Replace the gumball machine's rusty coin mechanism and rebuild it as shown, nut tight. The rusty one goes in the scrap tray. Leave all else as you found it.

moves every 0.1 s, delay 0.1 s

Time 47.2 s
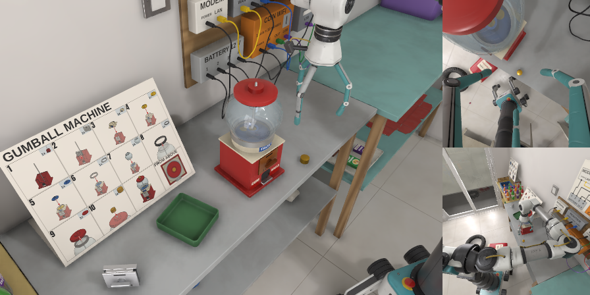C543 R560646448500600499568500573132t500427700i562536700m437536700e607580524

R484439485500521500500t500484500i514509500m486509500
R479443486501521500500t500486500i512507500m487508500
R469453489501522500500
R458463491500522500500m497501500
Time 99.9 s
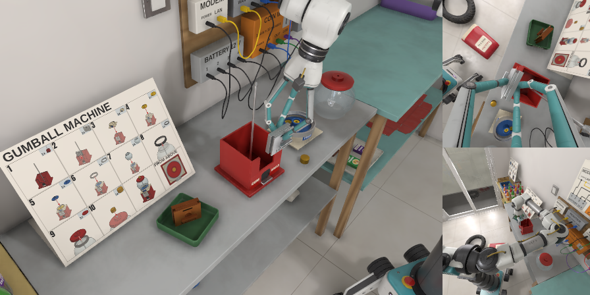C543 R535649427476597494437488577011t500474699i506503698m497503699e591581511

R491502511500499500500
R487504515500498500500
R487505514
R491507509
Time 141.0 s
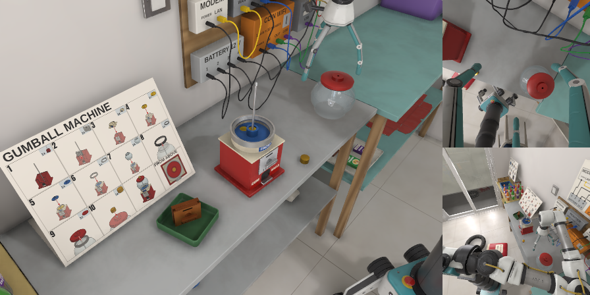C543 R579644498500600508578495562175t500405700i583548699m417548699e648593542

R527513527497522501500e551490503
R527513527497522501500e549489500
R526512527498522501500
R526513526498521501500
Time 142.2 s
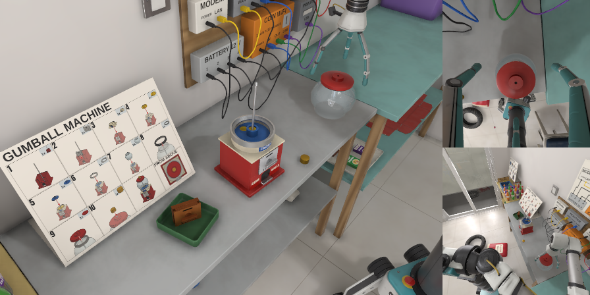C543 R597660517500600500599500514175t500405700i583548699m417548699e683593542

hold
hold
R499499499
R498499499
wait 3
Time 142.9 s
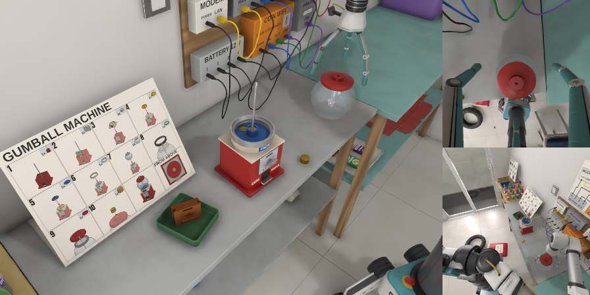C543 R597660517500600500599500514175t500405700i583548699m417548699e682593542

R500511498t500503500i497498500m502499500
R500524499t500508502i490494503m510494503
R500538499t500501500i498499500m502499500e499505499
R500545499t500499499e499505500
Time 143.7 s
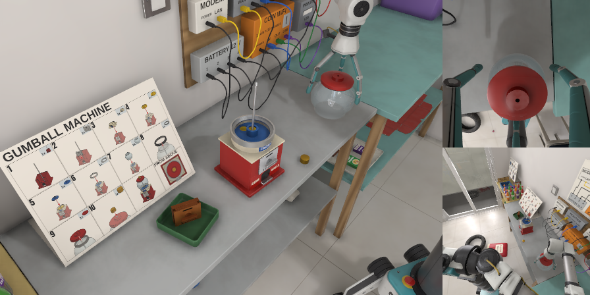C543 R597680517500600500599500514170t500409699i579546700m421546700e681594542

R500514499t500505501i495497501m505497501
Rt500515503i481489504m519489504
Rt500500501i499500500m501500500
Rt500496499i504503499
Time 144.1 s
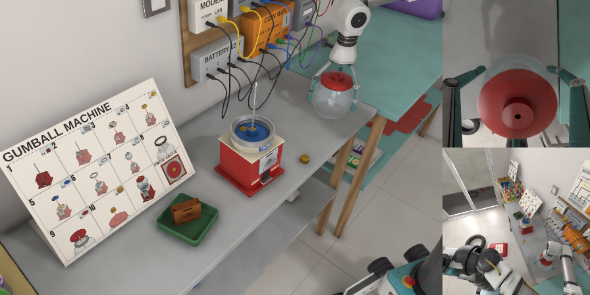C543 R597686517500600500599500514149t500419701i570540701m431540701e680595542

Rt500493498i506504498m493504498
Rt500500499i500500499m499500499
Rt500507500i493496500m507496500
Rt500512500i490494500m510494500
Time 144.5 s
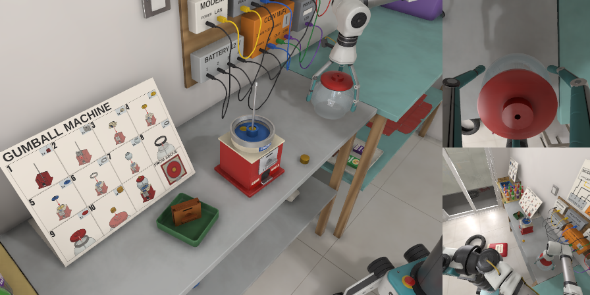C543 R596686517500600500599500514158t500415699i574543699m426543700e680595542

Rt500512500i490494500m510494500
Rt500501500i498499500m502499500
Rt500508502i487492503m512493503
Rt500517502i476486503m524486503
Rt500523502i468481503m531482502
Rm530483502
Rm530483502
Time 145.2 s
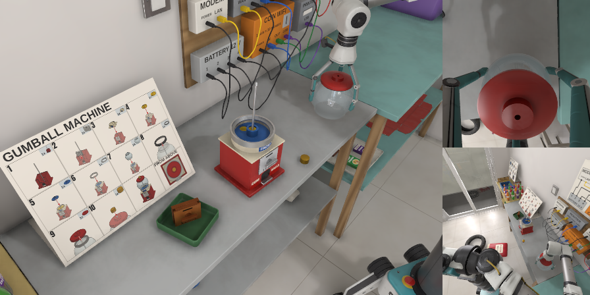C543 R596687517500600500599500514142t500424699i568540699m433539700e680595542

Ri469482502
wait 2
R501488499
R499477497
R493467491e494499501
R486462484e485500503
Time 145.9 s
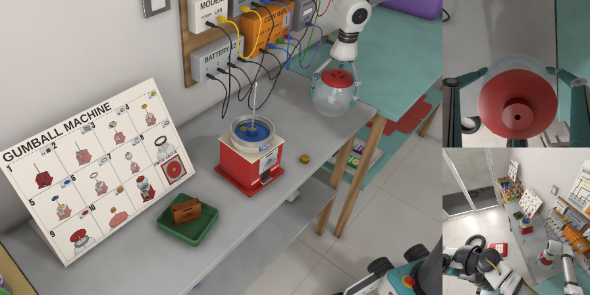C543 R596681516500600500599500514142t500424700i568540699m433539700e680594542

R477459475
R470456468i468483502m531484502
R466455464
R465455463e447493502
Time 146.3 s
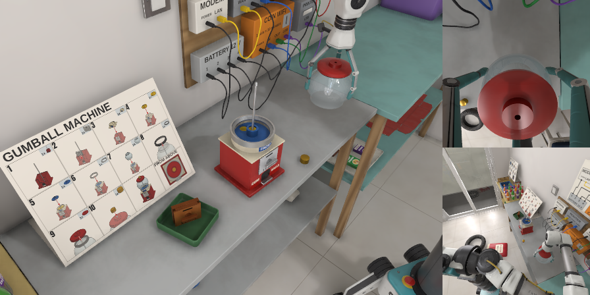C543 R588668508500600500599500514142t500424700i568540699m433539700e672593543

R466455463e446493499
R466454464e446493496
R466454464
R466454463
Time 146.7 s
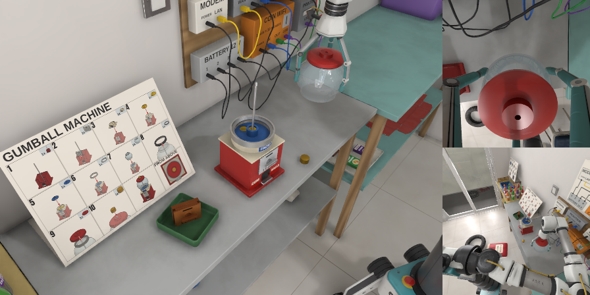C543 R575652495500600500599500514142t500424700i568540699m433539700e651590543

R466455463
R466454463
R467454463
R467454464m531485502
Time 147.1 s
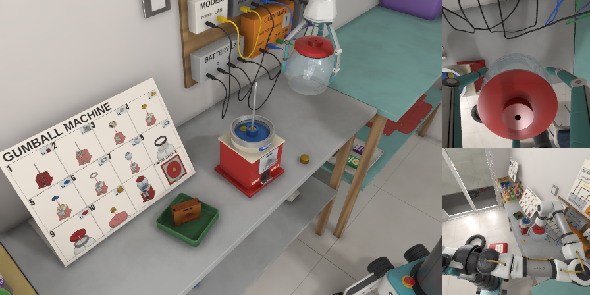C543 R562636482500600500599500514142t500424700i568540699m433539700e630584538

R468455464
R467454464
R467454464
R467455463e460475467
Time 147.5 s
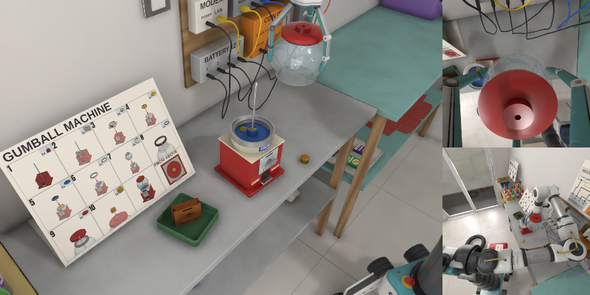C543 R547618467501600500599499514142t500424700i568540699m433539700e607576525

R466458462e462474464
R464462460
R461471458e465475457
R460481457e468478456
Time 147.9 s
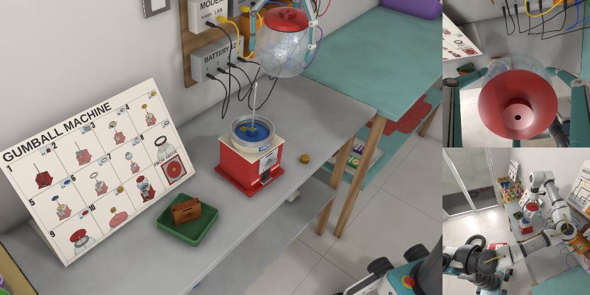C543 R534605453501600500599499514142t500424700i568540699m433539700e593566510

R463497460e474484461
R469513466
R481531479i468484503m531485502
R492543491
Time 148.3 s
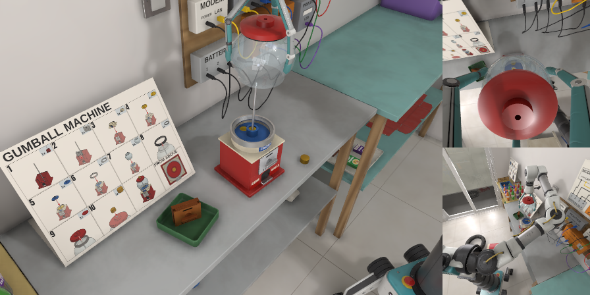C543 R522607441501600501599499514142t500424700i568540699m433539700e585562499

R500550499
R502550501
R502545499
R502537499
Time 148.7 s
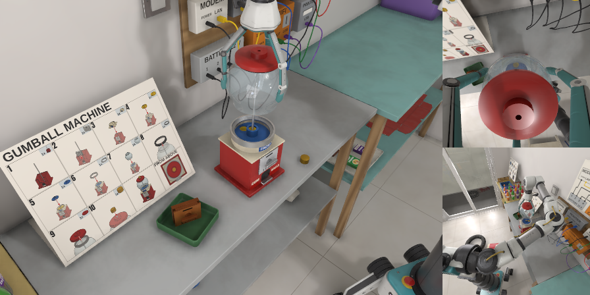C543 R521626440500600501599500514142t500425700i568541700m433540700e584568500

R502528499
R502520499
R502511499
hold
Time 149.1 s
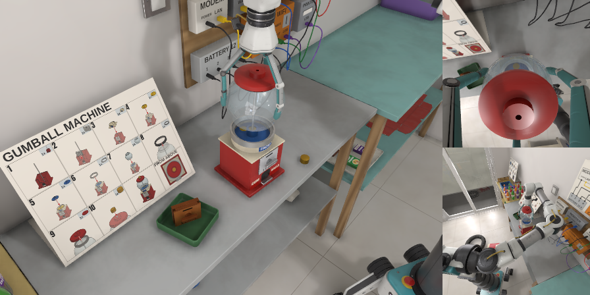C543 R521637440500600501599500514142t500425700i568541700m433540700e585574501

hold
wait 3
R503497499
hold
R503497500
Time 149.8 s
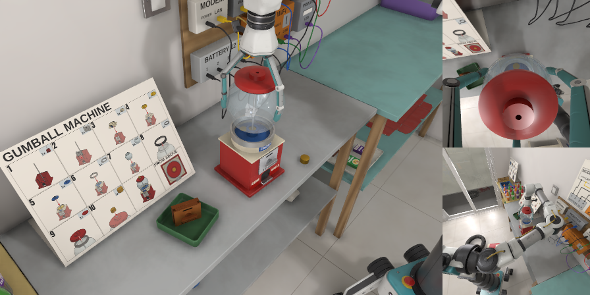C543 R521637440500600500599500514142t500425700i568541700m433540700e585574502

Ri468484502m531485502
hold
R502497499
hold
R502499499
R501503499
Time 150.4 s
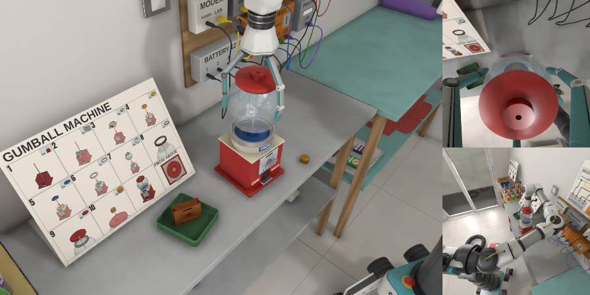C543 R521637440500600500599500514142t500425700i568541700m433540700e585574502

R501506499
R500507499
R501506499
R501506499i467485502m531486502
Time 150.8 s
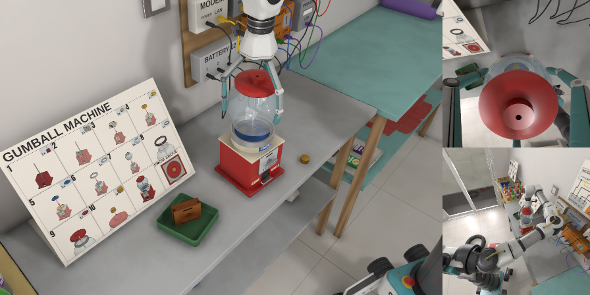C543 R521641440500600500599500514142t500425700i568541700m433540700e585575502

R502506499
R502506499
R502504499
hold
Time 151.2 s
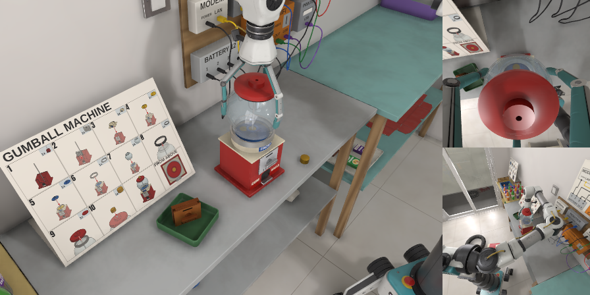C543 R521643440500600500599500514142t500426700i568542700m433540700e585576502

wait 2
R501498500
hold
R500499500
R500499500
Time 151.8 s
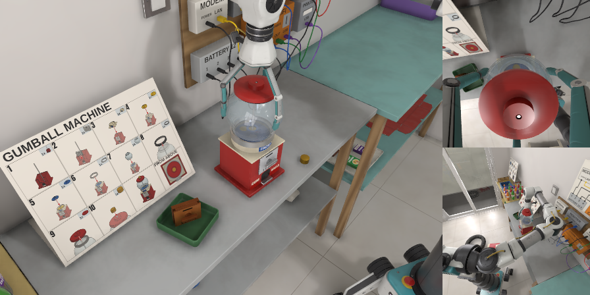C543 R521644440500600500599500514142t500426700i568542700m433541700e585577502

R501501500
R502502500
R502503500
R502503499499500500500
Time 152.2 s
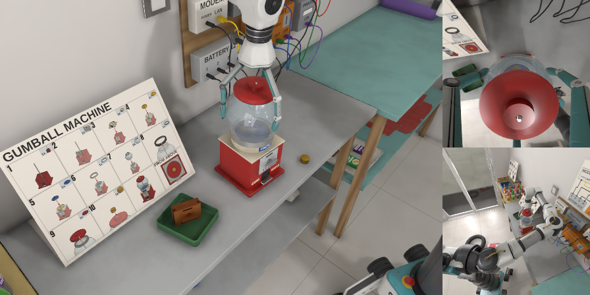C543 R520646441500600500599500514142t500426700i568542700m433541700e585577502

hold
Ri468484502m532486502
hold
hold
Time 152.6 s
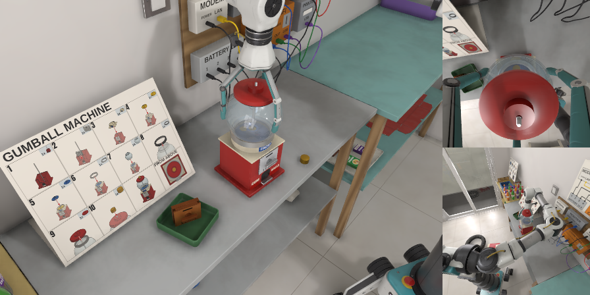C543 R520647441500600500599500514142t500426700i568542700m433541700e585578502

hold
R501500499t500514502i476488503m524490502
Rt500505500i492496501m508497501
Rt500499500i501500500m499500500
Rt500498500i501500500m499500500
Rt500498500i501500500m499500500
Rt500498500i501501500m499501500
Rt500493500i504502500m495502500
Rt500491500i506502500m493503500
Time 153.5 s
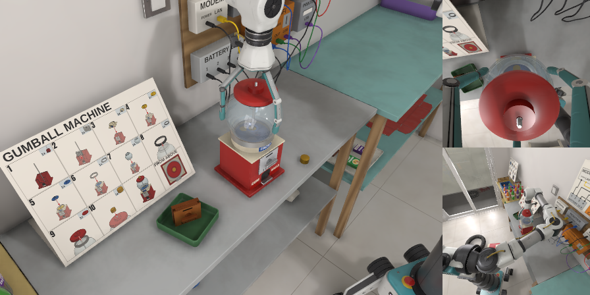C543 R520647440500600500599500514152t500420700i572544699m429543699e585578502

Ri503500500m496501500
Rm499499500
hold
Ri499499500
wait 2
R502486499
R502473499t500503500i497498500m503498500e501489499
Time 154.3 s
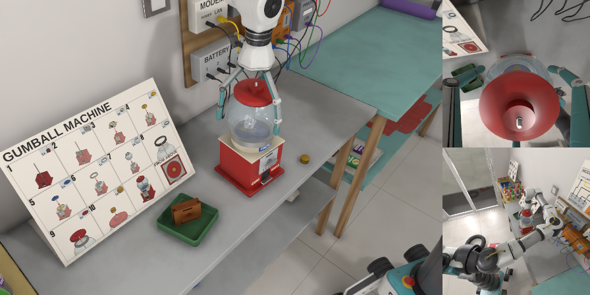C543 R520647440500600499599500514160t500414699i574544699m425544699e585578502

R502458499t500508500i492495500m507495500
R502450500t500512500i489493500m510494500
R501446500t500512500i489493500m510494500
R503447500501499500500t500512500i488493500m511494500
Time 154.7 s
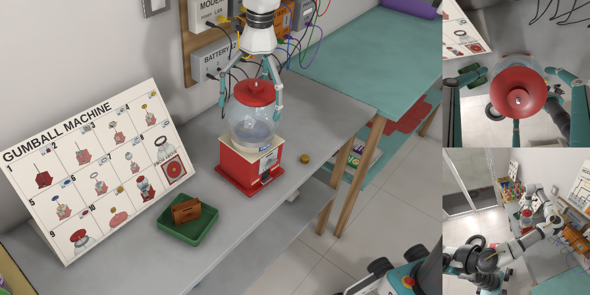C543 R520635441500600499599500514142t500423700i566539699m432539699e585573502

R510455501501494500500t500512500i488493500m511494500
R519466503501489500500t500512500i488493500m511494500
R530480506500483500500t500512500i489493500m511494500
R537490509500480500500t500512500i489494500m511494500
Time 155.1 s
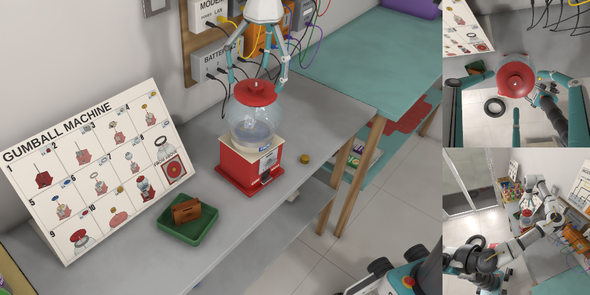C543 R524618441500600500597500523105t500441700i549528699m448530699e587567503

R541498510500478500500t500512500i489494500m511494500
R541501510500478500500t500512500i489494500m510494500e521505526
R542502509500478499500t500512500i490494500m510494500
R542503509500478499500t500512500i490494500m510494500
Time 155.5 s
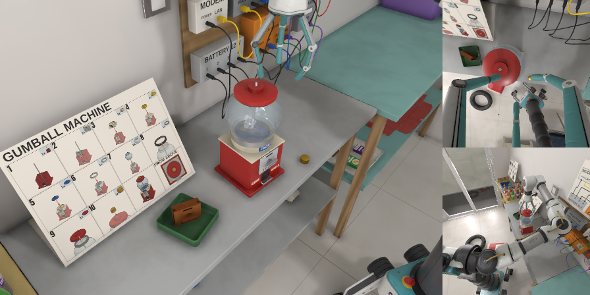C543 R536617445499600500589501545076t500455700i537521699m460523699e592569510

R542504509500478499500t500512500i490494500m510494500
R540505509500478499500t500505500i496498500m510494500
R537507509500478499500t500505500i496498500m504498500
R533511508501478500500t500501500i499500500
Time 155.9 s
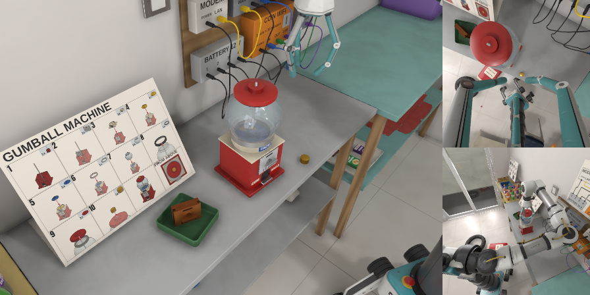C543 R551619449499600500573501568048t500469700i526515699m473516699e600572518

R527517506501478500500t500507498i492495498m506496498
R521523504500478500500t500501500i499499500m502499500
R514530502500478499500t500507499i493496499m508495499
R509535501500478499500t500498501i503502501m498501501
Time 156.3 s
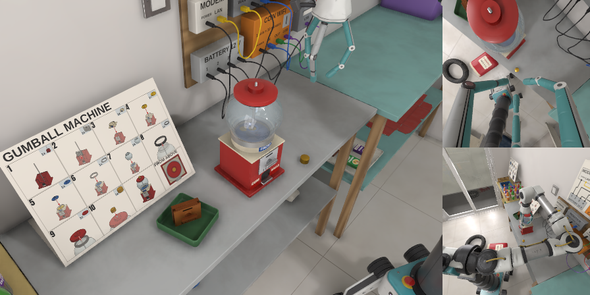C543 R561625451499600500551500586037t500474699i521512698m478513698e606576524

R505538500500478499500i503502501
R503539500500478500500
R503540499500478500500
R503540499500478501500
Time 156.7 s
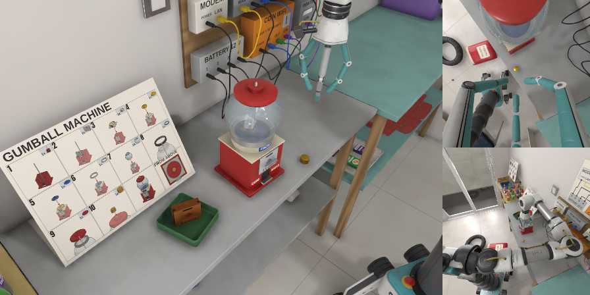C543 R563638452500600500525500597042t500473699i523514699m477513699e609579526

R503541499500478500500
R503540500500478500500
R502540500500478500500e504505504
R502540500499478501500e504504503
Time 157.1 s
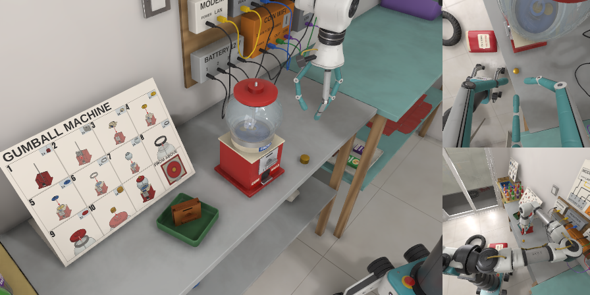C543 R564654452500600500497500600042t500472700i524514699m476514699e609583527

R502540499499478501500
R503540500500479501500
R503540500500479500500
R502539500500480500500
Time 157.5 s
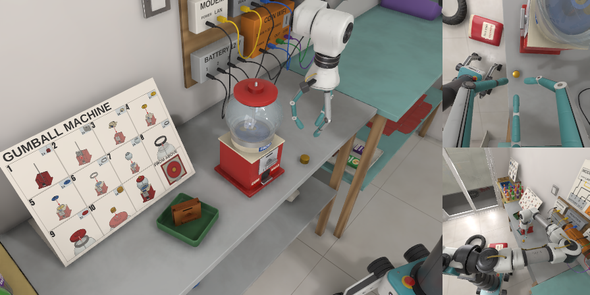C543 R564671452500600500467500594042t500472700i524514699m476514699e609585527

R502535499500487500500
R502529499500494501500
R502518499
hold
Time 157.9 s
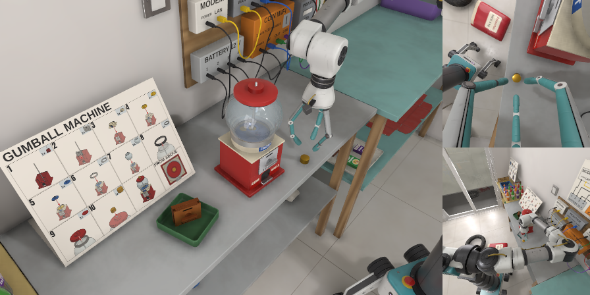C543 R564684452500600500453500588042t500472700i524514699m476514699e607588526

hold
hold
R501508499
R500518499
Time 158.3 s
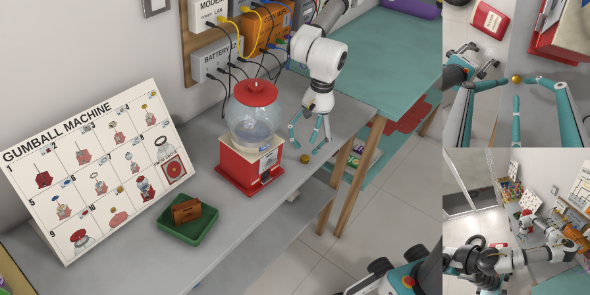C543 R564685452500600500453500588042t500472700i524514699m476514699e608588526

R500524499
R500523499t500503500i498499500m502499500
R501520499t500503499i496498499m504498499
R502516499t500508498i490494498m510495498
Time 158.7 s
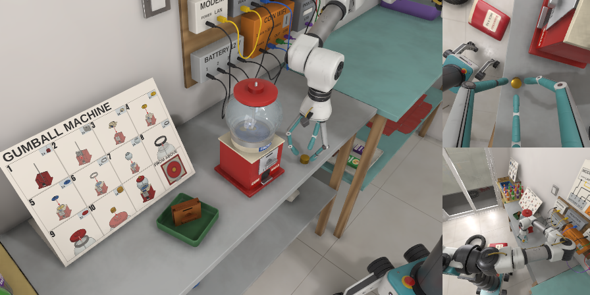C543 R564693452500600500453500588039t500474699i523513699m477513699e605590524

R501509499t500501500i499499500m501500500
Rt500504499i496498499m504498499
Rt500497501i504502501m496502501
Rt500500501i500500501m500500501
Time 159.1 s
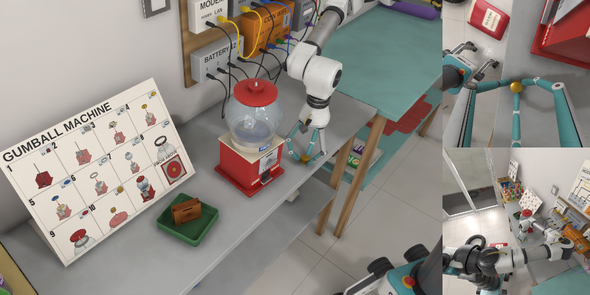C543 R564697452500600500453500588030t500478699i518510698m482511698e605591523

Rt500502501i498499501m502499501
hold
Rt500505500i496498500m504498500
Rt500504500i501500500m499500500
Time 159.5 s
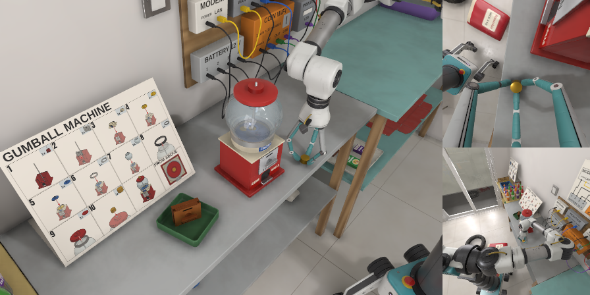C543 R564697452500600500453500588026t500481700i517510700m483510700e605591524

Rt500501500i499499500m501499500
R501499500t500504499i493496498m507496498
Rt500507497i487492495m513493495
Rt500510496i485491494m515492494
Ri485492495m514493495
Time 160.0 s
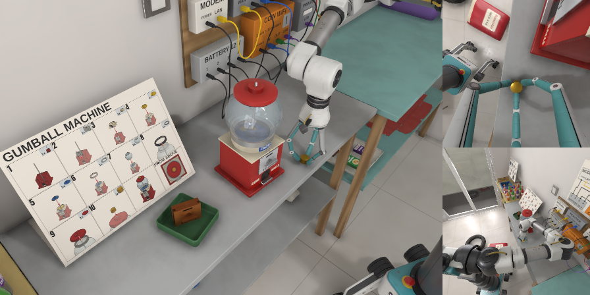C543 R564697452500600500453500588024t500482699i516509699m484509699e605591524

Ri486493495m513493496
hold
hold
R501488499
